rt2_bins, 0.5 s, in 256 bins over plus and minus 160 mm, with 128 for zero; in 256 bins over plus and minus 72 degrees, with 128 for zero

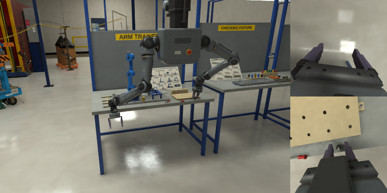R 279 -348 797, 34 0 -94, 0 -100 -1, 37. L 72 530 669, -42 -4 -91, 9 99 -8, 94. Base. Camera -1518 684 1456, 92 -24 -31, -26 -97 -2

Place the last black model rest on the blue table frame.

0 130 128 123 128 128 128 254 128 128 128 128 128 128 0 128 128 128
